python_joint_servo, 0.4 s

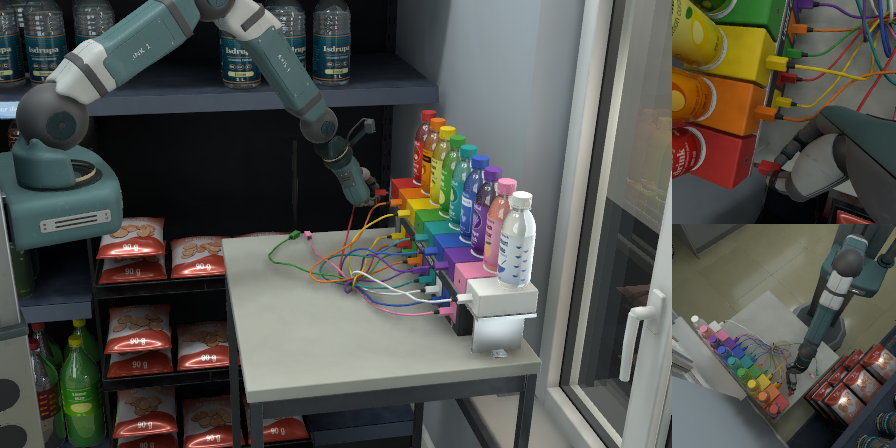R joints -3 51 95 3 140, 729 51 110, 79 44 -44, -17 -53 -83, 2, tips 16 35 124, 16 59 125, 7 45 62. Torso joints 733. Base. Camera -174 -1384 752, 45 80 -39, 87 -48 1
arm.servo_j([-0.061, 0.883, 1.656, 0.048, 2.442])
arm.gripper.move(0.002)
arm.move_thumb(0.016, 0.035, 0.124)
arm.move_index(0.016, 0.059, 0.125)
arm.move_middle(0.007, 0.045, 0.062)
torso.move(0.733)
base.move(0.000, 0.000, 0.000)

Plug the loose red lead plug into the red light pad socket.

arm.servo_j([-0.060, 0.888, 1.648, 0.049, 2.442])
arm.gripper.move(0.001)
arm.move_thumb(0.017, 0.043, 0.122)
arm.move_index(0.017, 0.050, 0.122)
